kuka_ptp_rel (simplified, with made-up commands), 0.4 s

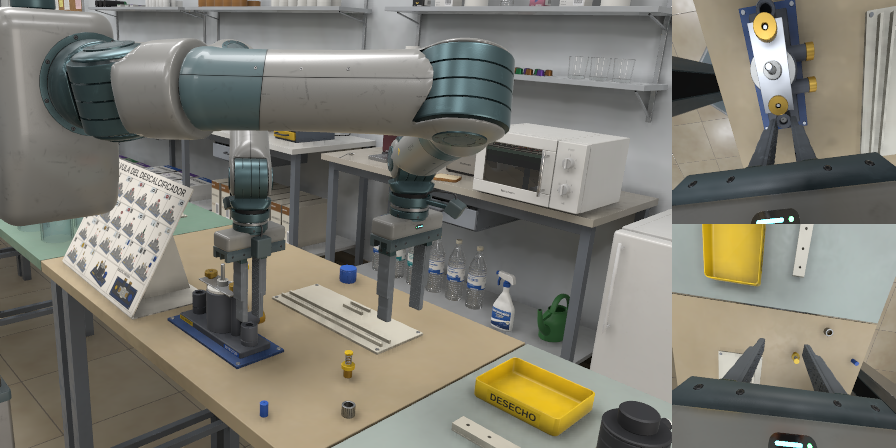R joints 102 63 -123 118 -96 68 -36, 497 -378 150, 0 0 -100, -100 0 0, 70. L joints 93 -10 -121 112 -100 60 33, 362 -123 85, 0 0 -100, 100 0 0, 24. Torso joints 858. Base. Camera -276 -1027 590, 66 70 -28, 74 -67 5

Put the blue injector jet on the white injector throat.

L: PTP_REL {A1 7.66, A2 2.62, A3 8.52, A4 4.04, A5 9.26, A6 4.27, A7 -2.10}
